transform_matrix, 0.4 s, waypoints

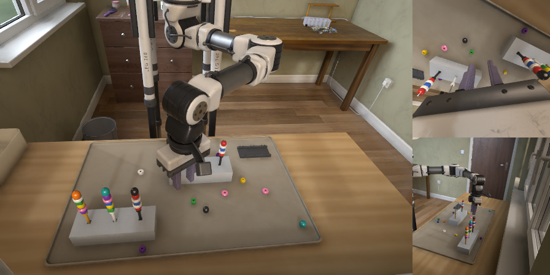R 791 -22 913, -6 -2 -100, 57 -82 -2, 29. Base. Camera 1180 -34 1366, -76 12 -63, 11 99 5
matrix: 0.818 0.573 -0.061 0.791 0.572 -0.820 -0.023 -0.022 -0.064 -0.016 -0.998 0.913; gripper: 0.029
base: 0.000 0.000 0.000

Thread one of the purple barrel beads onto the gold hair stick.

matrix: 0.989 0.116 -0.091 0.875 0.116 -0.993 -0.006 -0.081 -0.091 -0.004 -0.996 0.877
